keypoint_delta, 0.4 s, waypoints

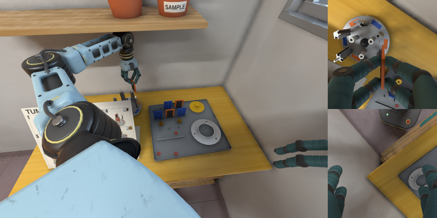R 331 307 74, 0 100 0, -85 0 53, 112, tips 19 -66 131, 19 66 131, -19 66 131, -19 -66 131. L -176 448 580, -2 100 -1, 81 2 58, 0, tips 19 9 130, 19 -8 131, -19 -8 130, -19 8 131. Base. Head 49 50. Camera 1468, 0 77 64, 100 0 0

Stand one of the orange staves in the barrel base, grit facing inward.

R501500501i500500500m500500500 L493504499496500495503500502t500488494i500520489m500517491r500482490 E499500
